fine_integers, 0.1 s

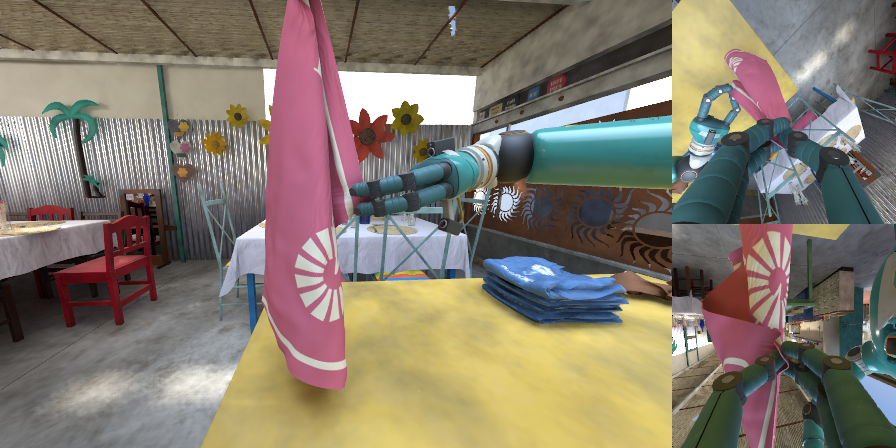R 469 -34 1082, -29 93 -23, -95 -31 -1, 0, tips 0 -6 146, 12 5 147, -12 2 147. L 472 32 1316, 46 15 -88, 56 72 42, 0, tips 0 1 145, 12 -2 147, -12 -4 147. Base. Head 0 10. Camera 201 0 1098, 98 0 -17, 0 -100 0
46897,-3411,108202,-16341,11794,12773,0,0,-642,14553,1151,500,14688,-1152,153,14688,47203,3212,131643,9527,25453,4418,0,0,117,14493,1151,-168,14677,-1152,-412,14689,0,0,0,-2,1747

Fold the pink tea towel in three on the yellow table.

46797,-3413,108202,-16342,11798,12774,0,0,1938,12921,1152,-1617,13525,-1152,-1914,13485,47200,3237,131697,9518,25449,4415,0,0,-2352,12895,1151,1867,13538,-1152,1589,13603,17,14,-2,-2,1751
